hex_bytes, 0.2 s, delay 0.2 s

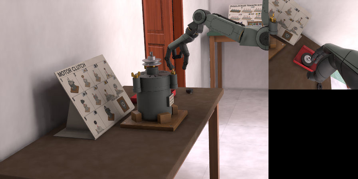R 190 359 1868, 0 100 -1, -89 1 46, 44, tips 19 25 149, 31 88 150, 8 88 150, -13 49 80. Camera 539, -2 24 97, 100 7 0

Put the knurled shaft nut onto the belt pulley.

5F38229207E17F98AC96D7FE7ED800800800800800800800800800800
